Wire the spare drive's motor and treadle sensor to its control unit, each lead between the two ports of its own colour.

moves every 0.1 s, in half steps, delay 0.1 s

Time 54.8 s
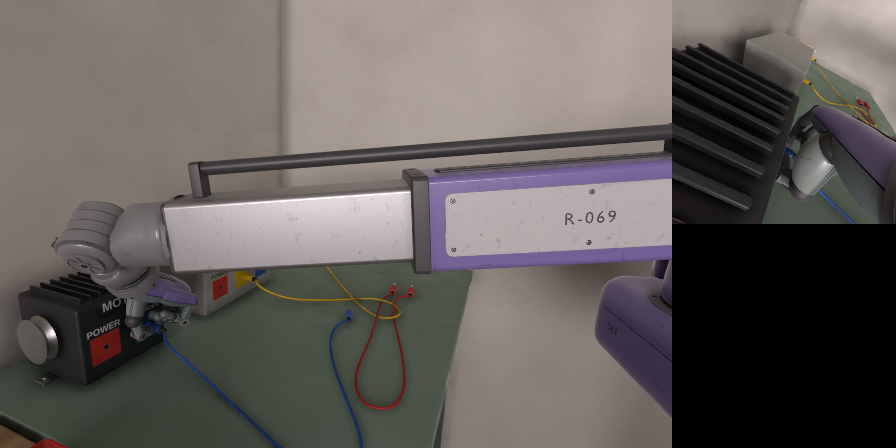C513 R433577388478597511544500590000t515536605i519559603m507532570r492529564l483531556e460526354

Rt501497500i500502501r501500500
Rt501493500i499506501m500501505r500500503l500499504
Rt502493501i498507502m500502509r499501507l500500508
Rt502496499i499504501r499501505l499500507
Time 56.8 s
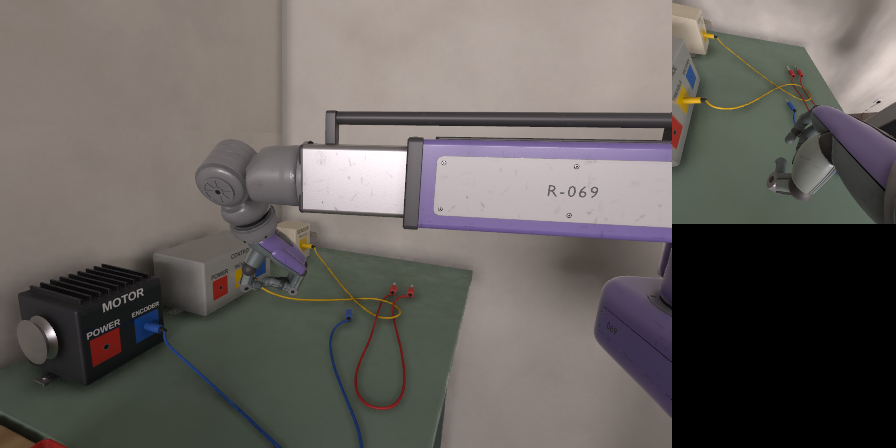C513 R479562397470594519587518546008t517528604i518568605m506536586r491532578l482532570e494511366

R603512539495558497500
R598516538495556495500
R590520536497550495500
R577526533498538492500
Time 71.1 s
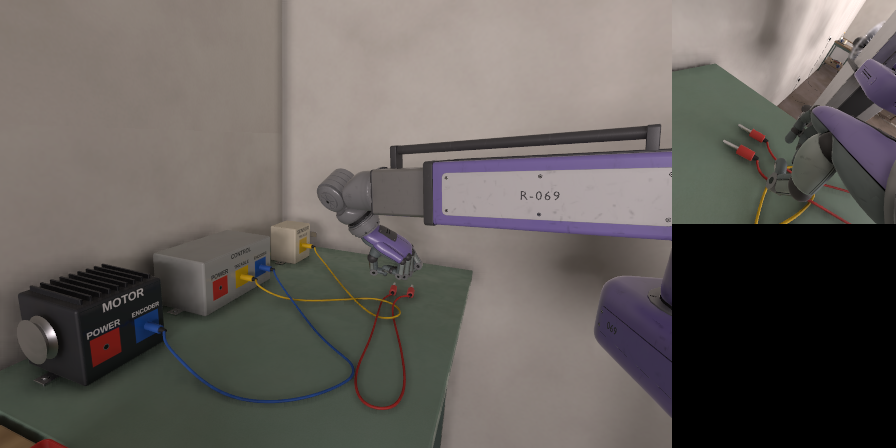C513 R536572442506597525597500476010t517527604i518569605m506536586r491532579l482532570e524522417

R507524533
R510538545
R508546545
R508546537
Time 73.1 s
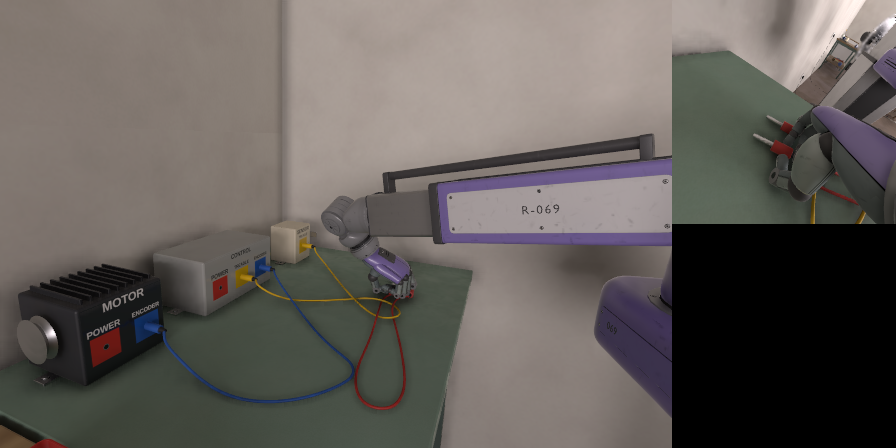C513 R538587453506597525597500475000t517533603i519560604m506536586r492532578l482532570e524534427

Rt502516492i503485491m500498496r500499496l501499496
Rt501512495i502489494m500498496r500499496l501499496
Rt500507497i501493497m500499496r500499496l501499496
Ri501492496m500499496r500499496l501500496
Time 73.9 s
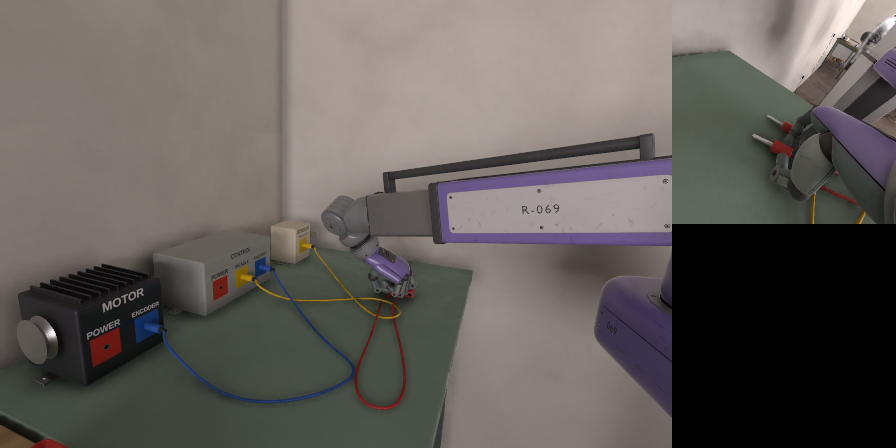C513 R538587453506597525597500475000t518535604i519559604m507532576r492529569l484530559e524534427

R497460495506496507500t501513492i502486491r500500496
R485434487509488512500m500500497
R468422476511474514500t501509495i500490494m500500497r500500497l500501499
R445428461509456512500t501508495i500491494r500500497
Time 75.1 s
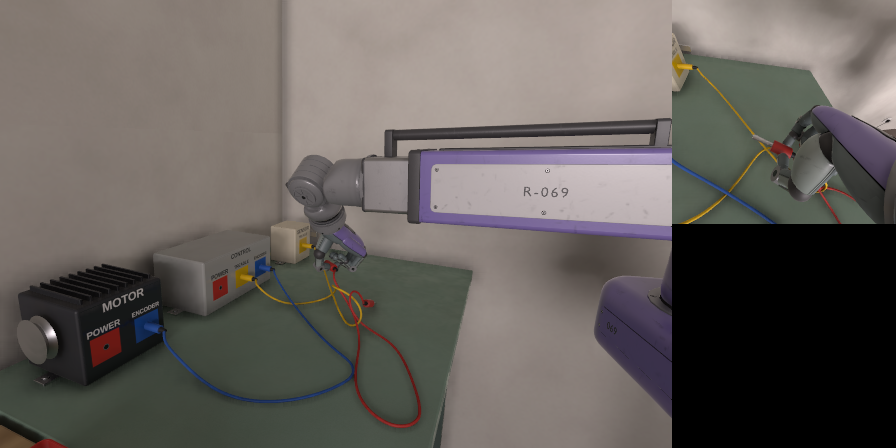C513 R499566431473594521581510558000t517535605i519559604m507532570r492528564l483531556e515516390

R393526459504440489500
R397532469504448489500
R408536479502460491500
R425534492501476494500
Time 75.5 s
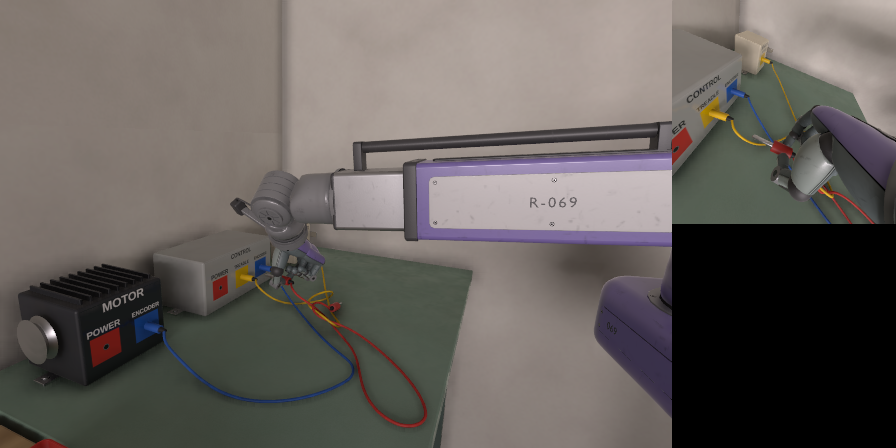C513 R478571423474596513550502586000t517535605i519559604m507532570r492528564l483531556e503521382

R445526502499488496500
R462518506
R481508506
R493502504500500500500
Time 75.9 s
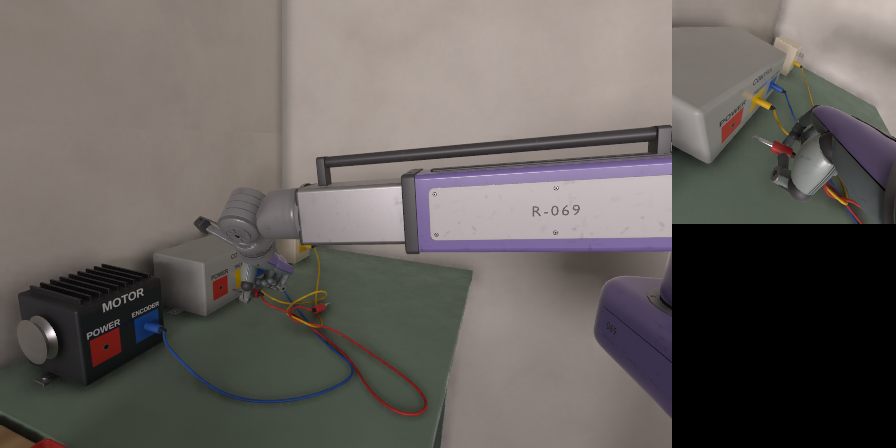C513 R465577422477597510540500592000t517535605i519559604m507532570r492528564l483531556e493526382

hold
hold
hold
hold
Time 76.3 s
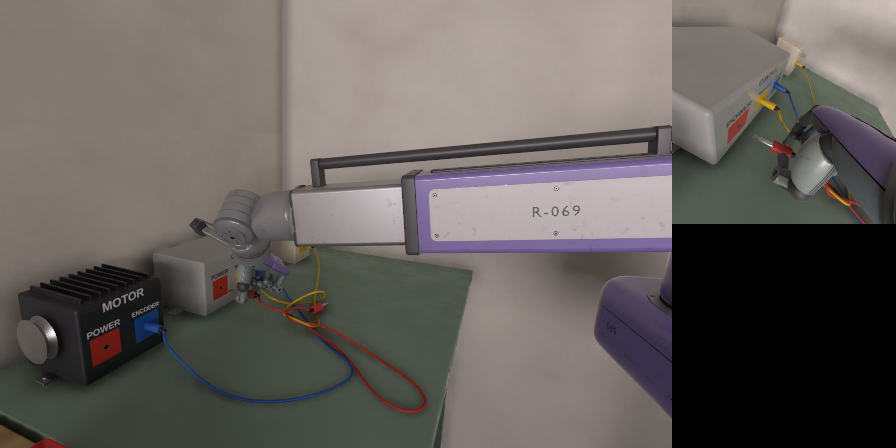C513 R464577422477597510540500592000t517535605i519559604m507532570r492528564l483531556e491526382

R493498506500506498500
R486498509500512498500
R480500510498510498500
R481500508
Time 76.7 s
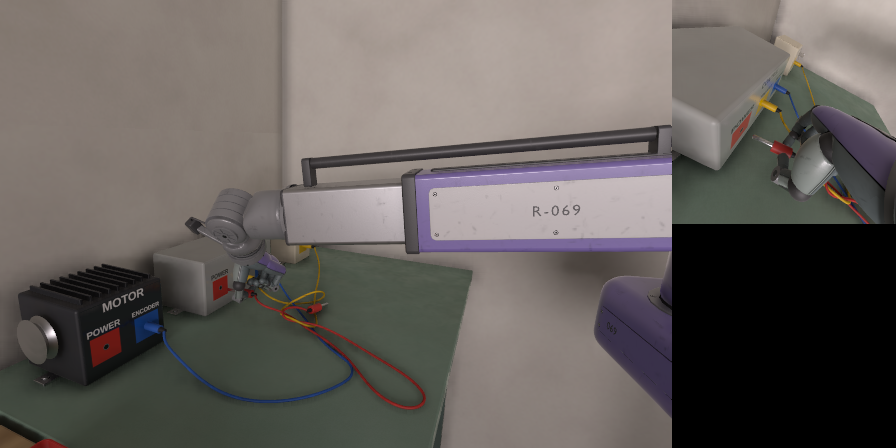C513 R462577424478597511544500590000t517535605i519559604m507532570r492528564l483531556e488526383

R485498507
R489498506t501516490
R493498506
R493498504
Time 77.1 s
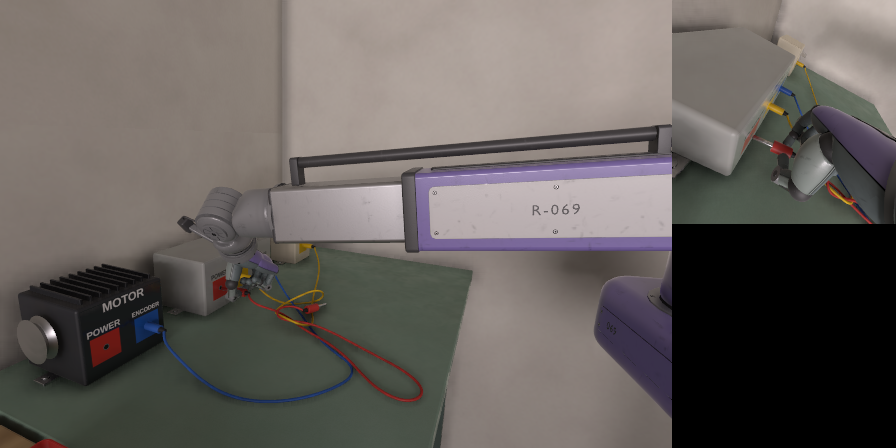C513 R459577425479597510545500589000t516535605i519559604m507532570r492528564l483531556e484526385

R495498503t501512492i503487492
R495498503t501507495i502491495
hold
Rt501509494i502489493
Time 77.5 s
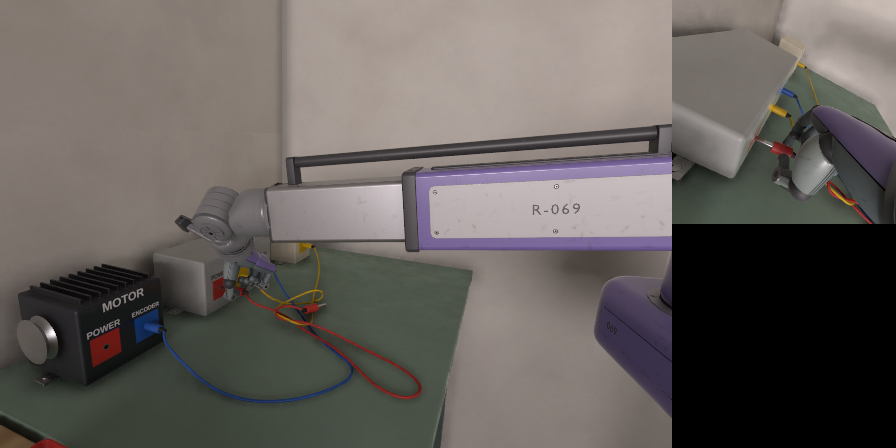C513 R457577426478597510545500589000t516535605i519559604m507532570r492528564l483531556e483526386

Rt500510493i502488492
R500498500
hold
Rt501511493
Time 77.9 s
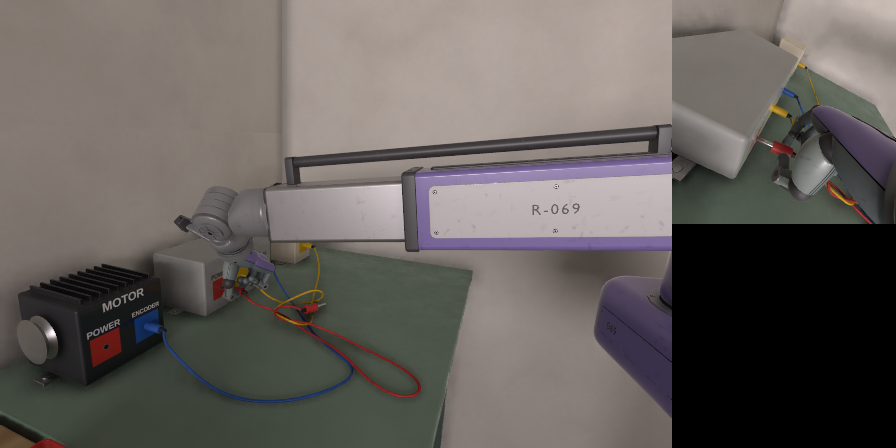C513 R457577426478597510545500589000t516535604i520559604m507532570r492528564l483531556e482526386

Rt501512492i501486492
Rt501514491i501485490
Rt501515490i502484489
hold
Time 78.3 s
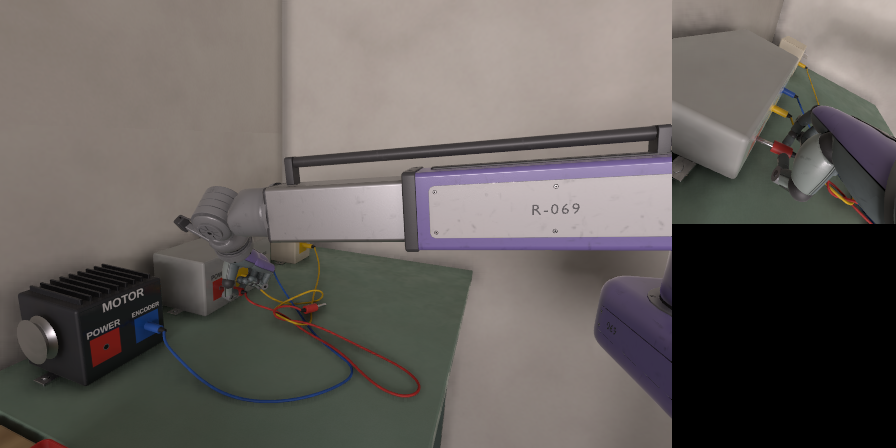C513 R457577426478597510545500589000t516535604i520559604m507532570r492528564l483531556e482526386

R498500500t503522484i505478482m500501501r499501499l501500502
R493500504t504526479i506475477l501500501
R487500505500502500500t503523483i505477481m501500500
R485500505500506500500i505478483r500500498
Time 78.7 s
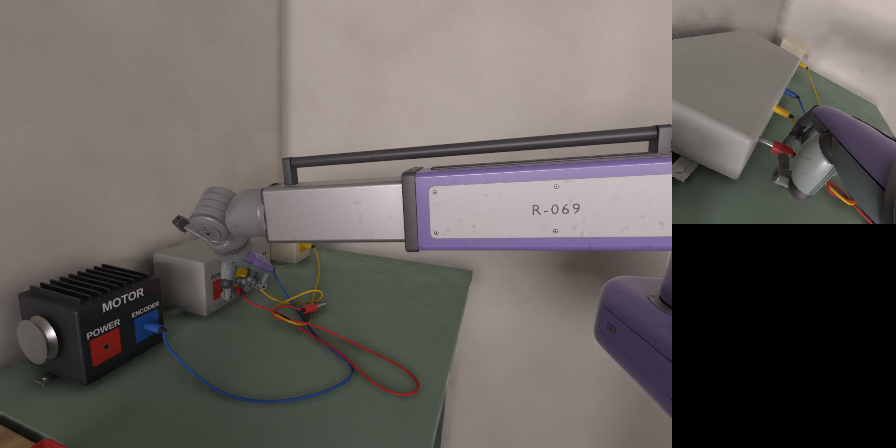C513 R456577426478597510545500589000t516535604i519559603m507533570r492529564l483531557e481526386

R483500506502510500500t504524481i505476480m500500499
R478500505502512500500t505526478i506475477
R480500504500512500500
R482500504500510500500
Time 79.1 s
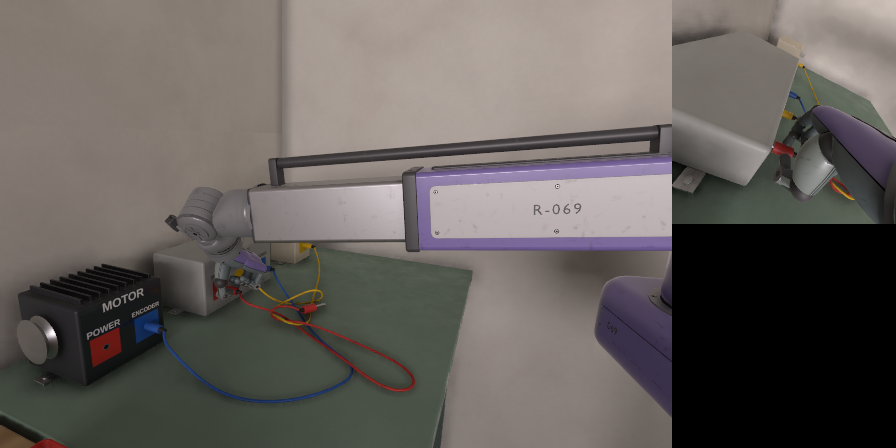C513 R453577427480597513552500585000t514536604i519559604m507532569r492529564l483531556e476527387

R480500504500510500500
R478502505500508500500t509525479
R478502505498506500500
R480502504498504498500
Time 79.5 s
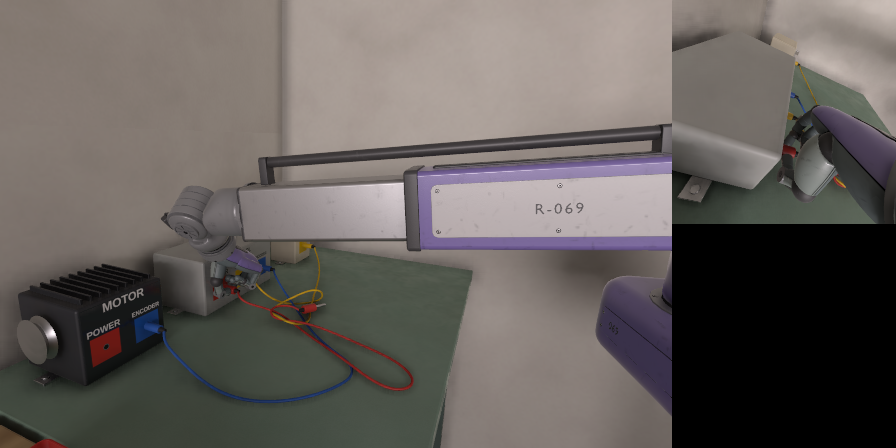C513 R451577428480597515558500581000t512538604i519559603m507532569r492529564l483531556e472527388

R483500506500498498500
R483500506500490498500
R487502507500488500500
R487502505
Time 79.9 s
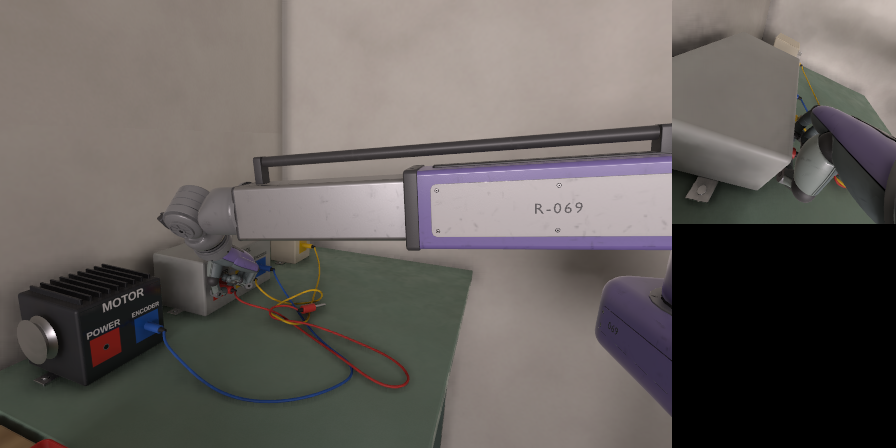C513 R450577428480597513556500583000t512538604i519559603m507532569r492529564l483531556e470527389

hold
hold
R493500504500492498500
R498500500500488498500
R504500499500488498500
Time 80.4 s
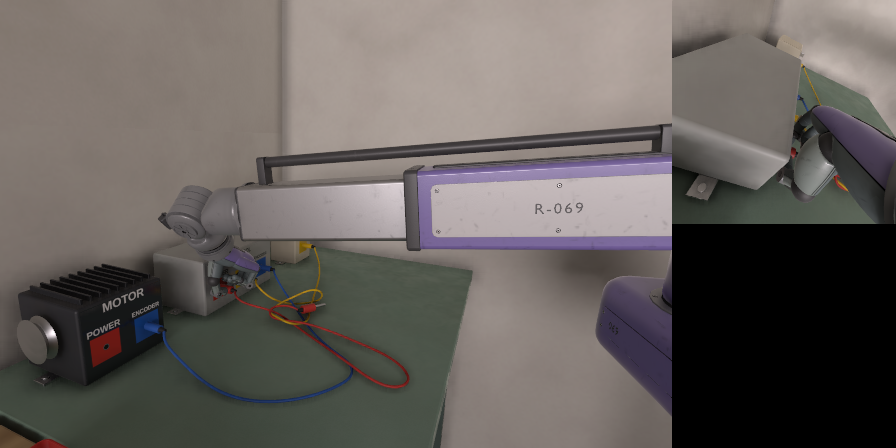C513 R450577428479597513554500584000t512537604i519559603m507532569r492529564l483531556e472527388

R506500499500490498500
R506500499
R504500499498496500500t506524480i506476480
hold
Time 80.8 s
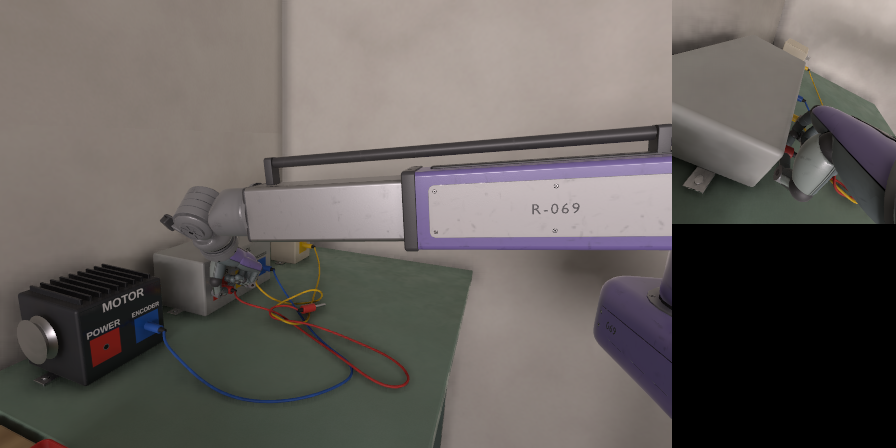C513 R451577428479597512548499588000t515537604i519559603m507532569r492529564l483531556e475526388

Rt506526478i506475479
hold
R498498502
R495500503t504521484i504479485r500500499
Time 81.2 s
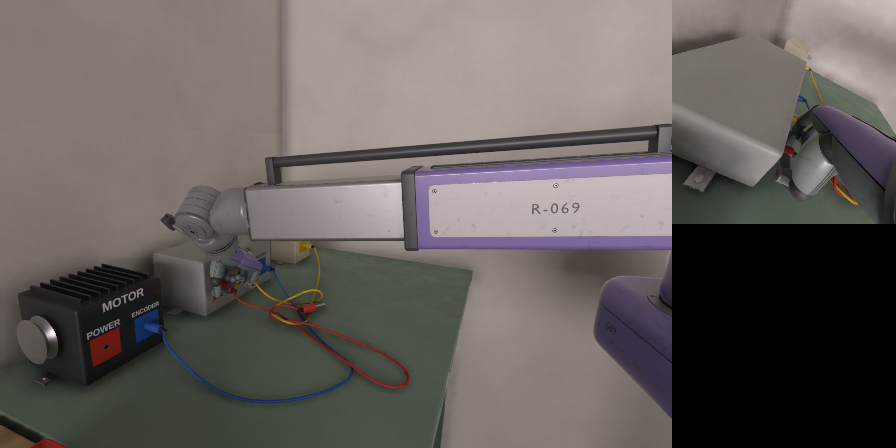C513 R451577428479597511548500588000t515537604i519559603m507532569r492529564l483531556e475526388

Rt502508496i502492496l500500501
R497500503t501500500i500501500r500500499l499500500
R497500503t501499500r499500500l501500500
Ri499500500r499500500l501500500
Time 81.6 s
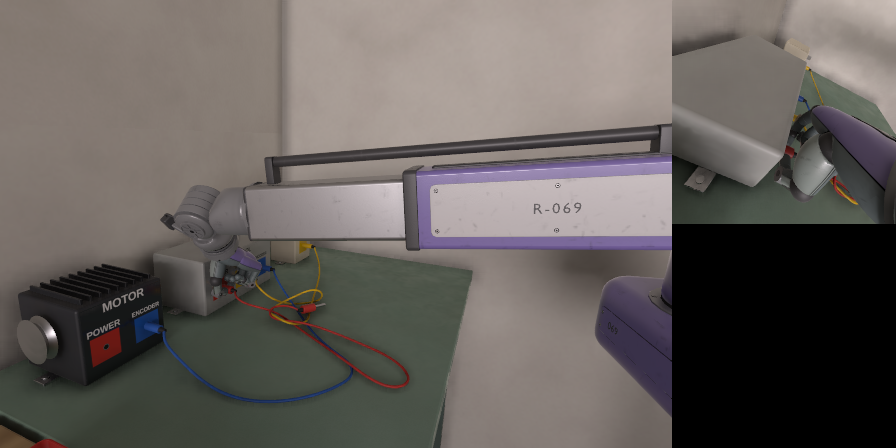C513 R451577428479597511548500588000t514536605i520561604m507532569r492529564l483531556e475526388

Rt501499500i499500500r500501500l501500500
Rt501497500i499502500r501500500
Rt501493500i499504501m500500505r500500503l500500502
Rt502493500i499505501m500502510r499501506l500500509
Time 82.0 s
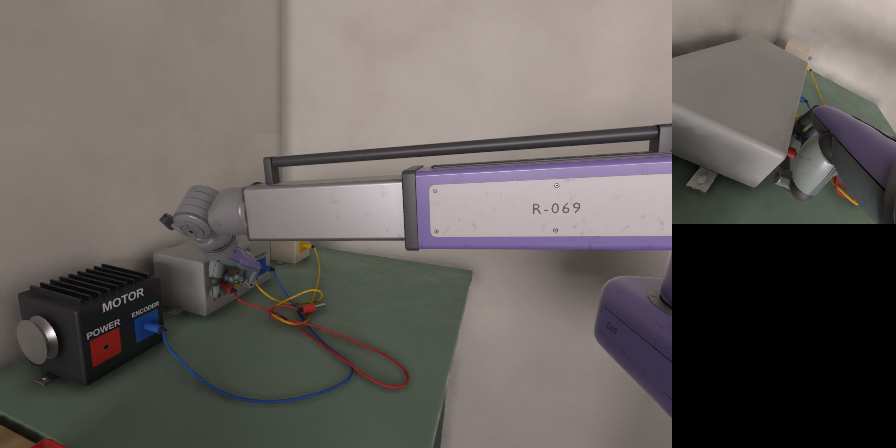C513 R450577428479597511548500588000t514534605i518562604m507532569r492529564l483531556e474526389

Rt503496499m500501507r499501506l500500507
R502496500i500501500m500500507l500501509
R504490499t501498499i499503500m500500507r500501503l500501505
R508480498m500501506r500501503l500501505
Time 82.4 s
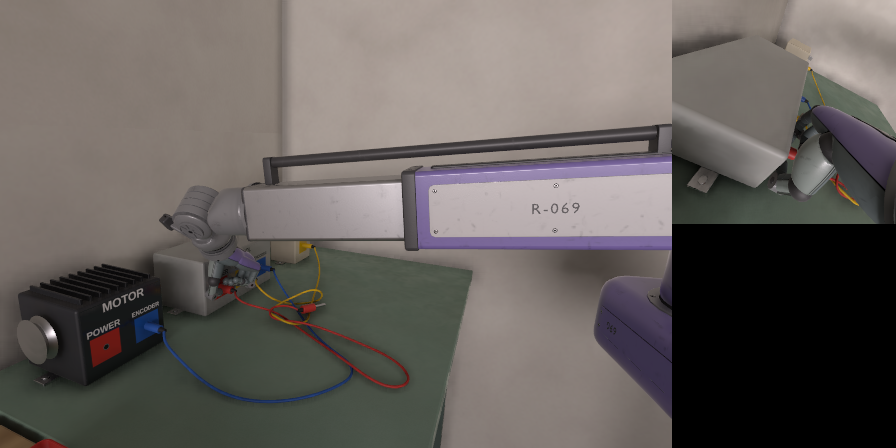C513 R450577428479597511548500588007t517528604i518567605m507533578r492530571l483531563e474526389

R508468498r500501503l500501504
R508460498t500499500i500501500m500501502r499501503
R522454495500502502500m499501502
R544452495501506506500t500501500i500499500m499502503r500500502l500501503
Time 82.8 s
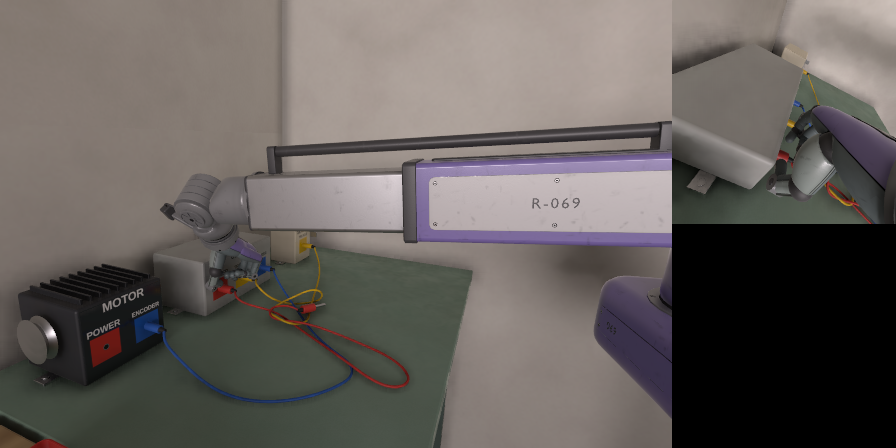C513 R451572428479597511547500588011t517526604i517570605m507534584r492531576l482532568e476521388

R579456497500518508500t500503499i500497499m500502502r500500501l500500502
R607468502498530509500t500501500i500499500
R620480505496542509500t501504499i501496499
R621488509495548507500t500499501i500500501
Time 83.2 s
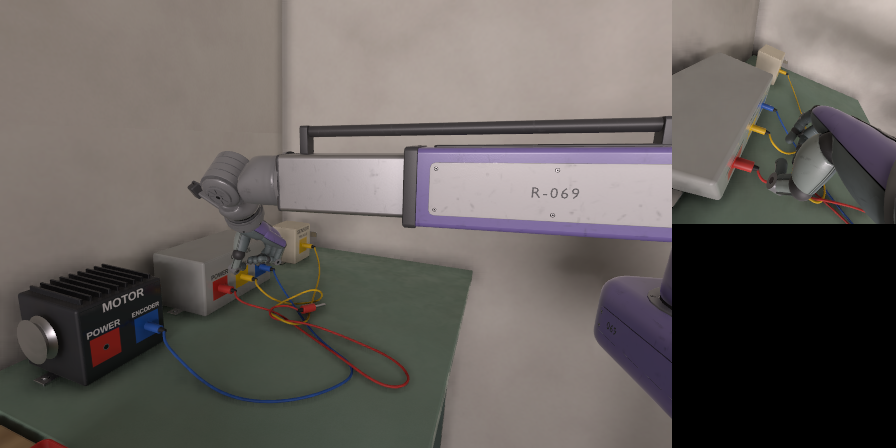C513 R465563427475596514557503582009t517528603i518568605m507536586r491532578l482532570e488514387

R621494513495552505500
R618498516497554503500
R618502516497554503500t500499500
R616504518496556501500
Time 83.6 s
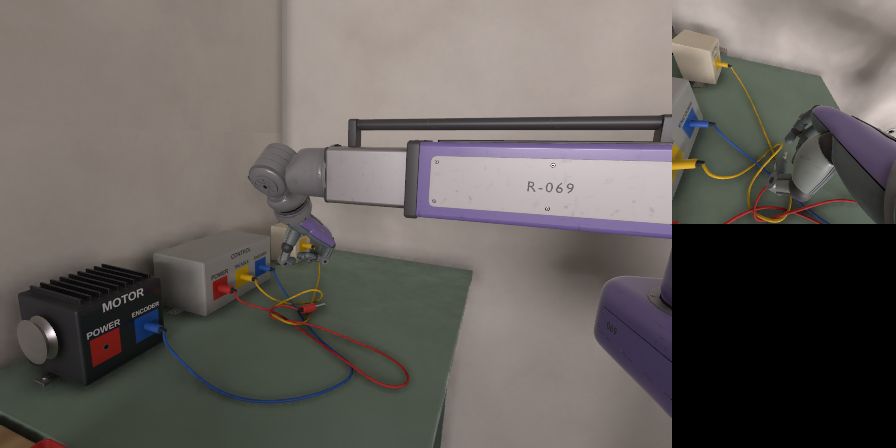C513 R490562430476595520582509557010t517527604i518568605m507536586r491532578l482532570e504512391

R616506518498556498500
R615506520497558497500
R613510521499558494500
R609514522498558492500
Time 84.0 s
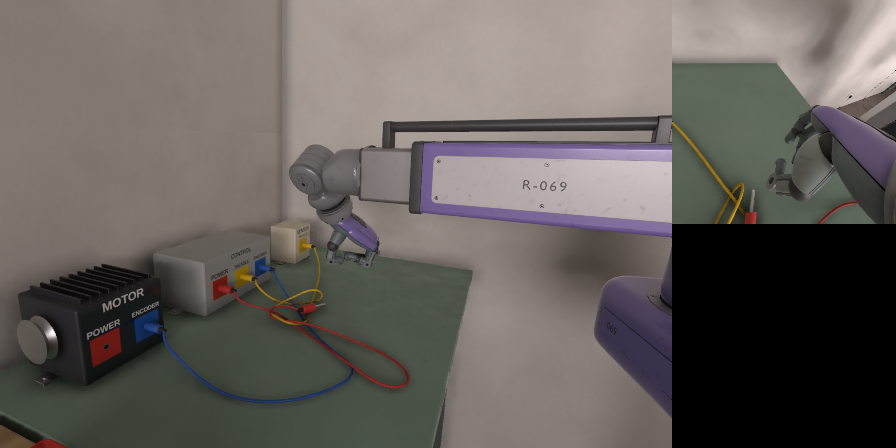C513 R514563433484595526597511521010t517527604i518568606m507536586r491532578l482532570e517512398

R603518521498554490500
R592520519497546488500
R577522516496534491500
R560526514496522491500
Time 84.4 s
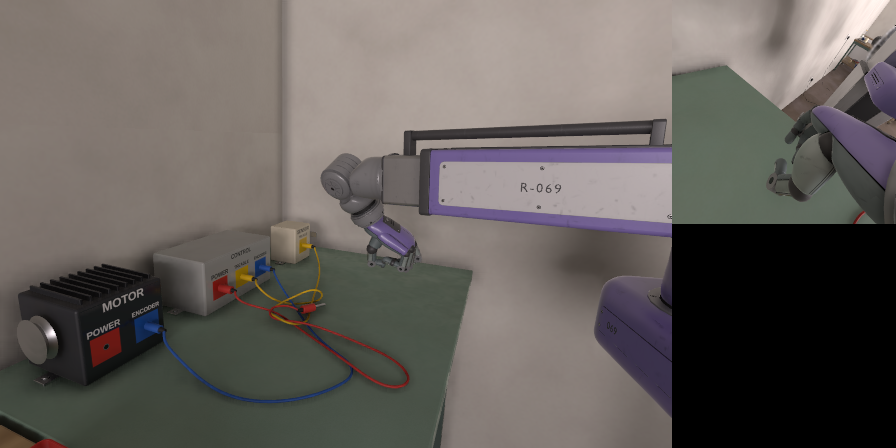C513 R535566437499596528599505484010t517527604i518568606m507536586r491532578l482532570e527516409

R537524510496512493500
R518518506497506495500
R506510501
R502504500
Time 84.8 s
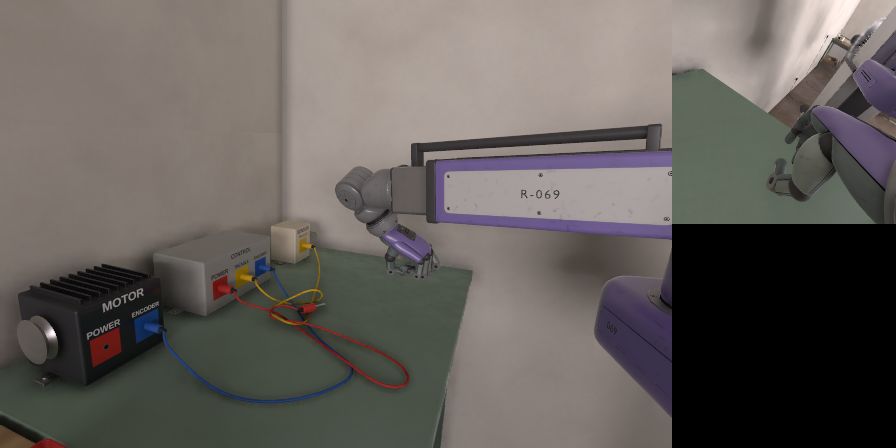C513 R544571439507597525596500473010t517527604i518568606m507536586r491532578l482532570e532521414

hold
hold
hold
R496474489502500508500
R493450475503498514500
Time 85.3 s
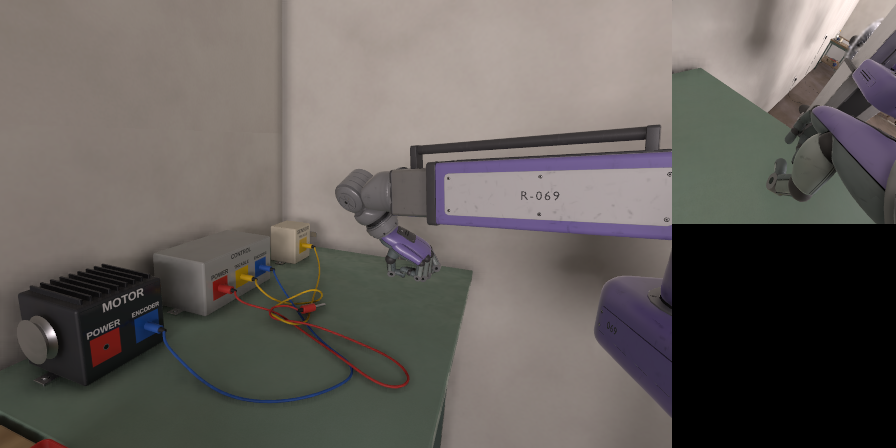C513 R545572439507597525596500473010t517527604i518568606m507536586r491532578l482532570e532521414

R491440469503498516500
R492446473505500515500
R495466485
R499488496501500504500
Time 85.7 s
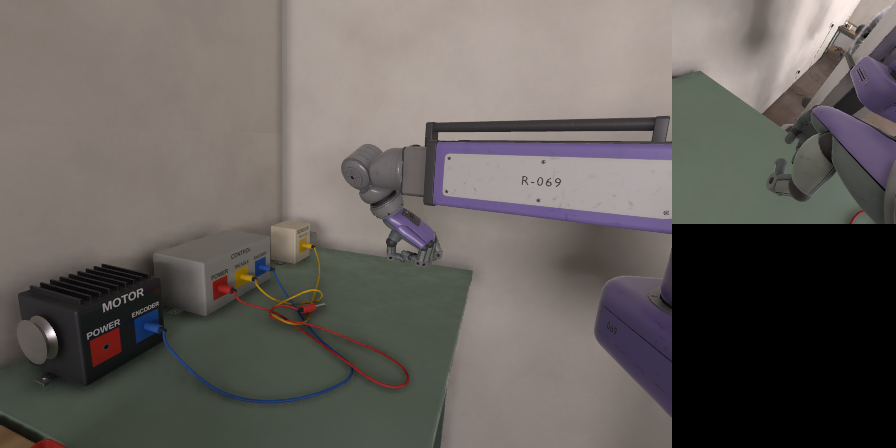C513 R542561434497596527596510474010t517527604i518568606m507536586r491532578l482532570e535510408

hold
hold
hold
R483498487498494500500
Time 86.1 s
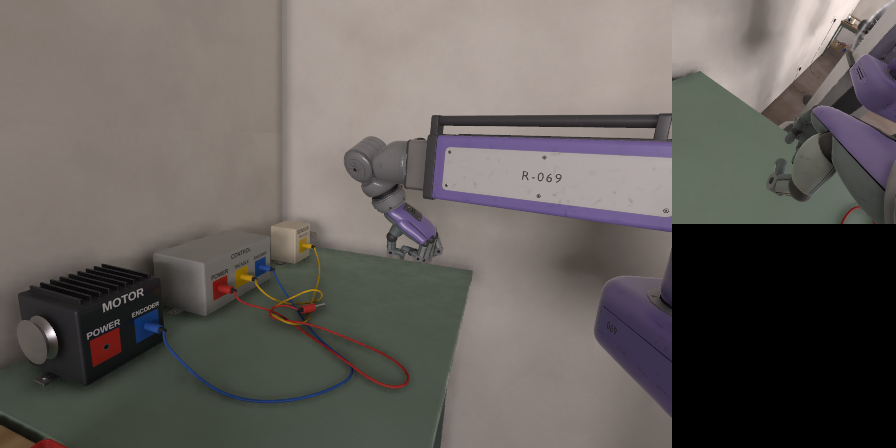C513 R542559434495596528596512474010t517527604i518568606m507536586r491532578l482532570e536509407

R462498473494484501500
R438498460487468505500
R424498453481454508500
R419496448477446509500
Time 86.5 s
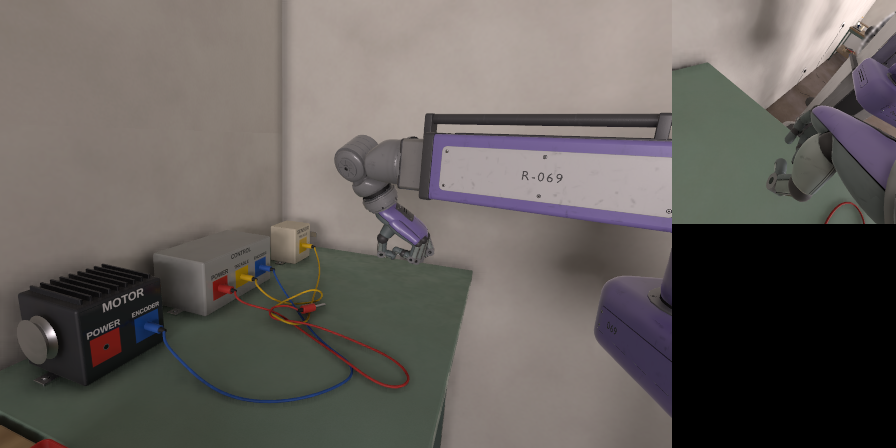C513 R535559429491597523598512484010t517527604i518568606m507536586r491532578l482532570e531508403

R419496448477442509500
R422498449478446511500
R424498453480450510500
R441498464485466507500
